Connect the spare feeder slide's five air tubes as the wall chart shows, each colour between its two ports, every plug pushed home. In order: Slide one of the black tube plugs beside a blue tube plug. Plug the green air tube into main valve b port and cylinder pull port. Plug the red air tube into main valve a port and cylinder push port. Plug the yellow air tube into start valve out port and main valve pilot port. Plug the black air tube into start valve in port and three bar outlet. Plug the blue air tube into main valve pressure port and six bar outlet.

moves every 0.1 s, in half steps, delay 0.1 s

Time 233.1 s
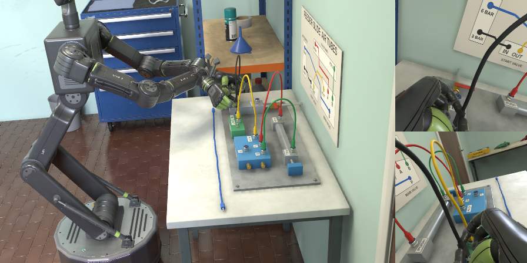C527 R526720730582555485489490401002t518535606i518557607m507546563r490543555l478542550e435692710 L528719758535557426408505460001t518466606i519444608m506455562r490457556l478458551e425707827

hold
R497498499
hold
hold
hold
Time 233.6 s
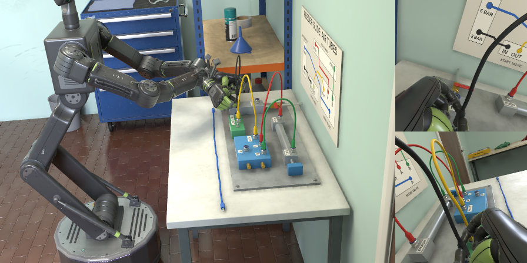C527 R526720729582555485489489401002t518535606i518557607m507546563r490543555l478542550e435692711 L529719758535557426408505460001t518466606i519444608m506455562r490457556l478458551e425707827

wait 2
R497502499 L498504501
R497508499 L498510501
R497510499t501516493i504483487 L498512501
R497510499 L498512501
